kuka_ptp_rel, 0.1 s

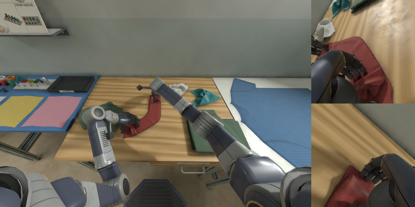R joints -4 61 -53 44 19 -63 45, 678 6 142, 0 0 -100, 100 -1 0, 56, tips 15 11 124, 21 82 125, 4 81 125, -13 82 122, -28 84 109. L joints -35 18 52 105 26 -105 -68, 427 143 142, 2 -5 -100, -49 87 -5, 60, tips 15 -9 124, 21 -84 125, 4 -84 125, -13 -85 122, -28 -87 110. Torso joints 528. Base. Head 0 49. Camera 112 0 726, 66 0 -75, 0 -100 0

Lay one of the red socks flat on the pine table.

R: PTP_REL {A1 -0.21, A2 0.20, A3 0.10, A4 -0.57, A5 0.10, A6 0.28, A7 -0.16}
R: GRIP(54.7)
L: PTP_REL {A1 0.24, A2 -0.11, A3 0.10, A4 0.21, A5 0.16, A6 -0.30, A7 -0.17}
L: GRIP(60.3)
